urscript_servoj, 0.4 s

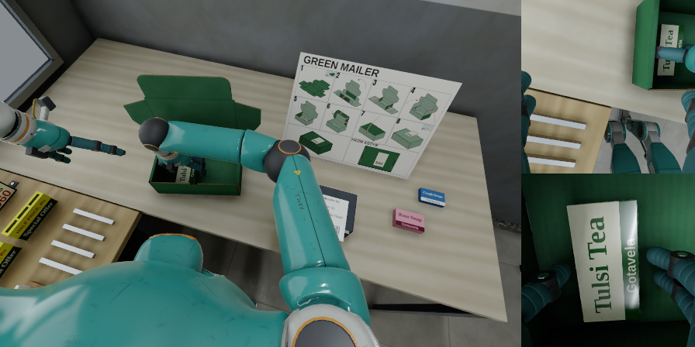R joints 88 14 -73 81 -116 87 -7, 456 101 28, 17 0 -99, 3 -100 0, 71, tips 0 -42 145, 12 41 147, -12 50 147. L joints 132 101 -118 135 -86 58 -30, 389 274 200, 28 -16 -95, 3 -98 18, 126, tips 0 75 145, 12 -74 147, -12 -74 147. Torso joints 461. Base. Camera 99 -154 706, 47 3 -88, 8 -100 1
servoj([1.5335, 0.2387, -1.2719, 1.4050, -2.0305, 1.5123, -0.1308]) # right
rq_move(112) # right
set_thumb([0.000, -0.042, 0.145]) # right
set_index([0.012, 0.041, 0.147]) # right
set_middle([-0.012, 0.050, 0.147]) # right
servoj([2.3087, 1.7641, -2.0587, 2.3612, -1.4943, 1.0100, -0.5244]) # left
rq_move(0) # left
set_thumb([0.000, 0.075, 0.145]) # left
set_index([0.012, -0.074, 0.147]) # left
set_middle([-0.012, -0.074, 0.147]) # left
set_torso([0.461])
set_base([0.000, 0.000, 0.0000])

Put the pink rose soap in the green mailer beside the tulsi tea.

servoj([1.6428, 0.3085, -1.1405, 1.5130, -1.9196, 1.6720, -0.0933]) # right
rq_move(101) # right
set_thumb([0.000, -0.047, 0.145]) # right
set_index([0.012, 0.046, 0.147]) # right
set_middle([-0.012, 0.047, 0.146]) # right
servoj([2.3071, 1.7612, -2.0596, 2.3604, -1.4950, 1.0082, -0.5231]) # left
set_base([0.000, 0.000, 0.0005])
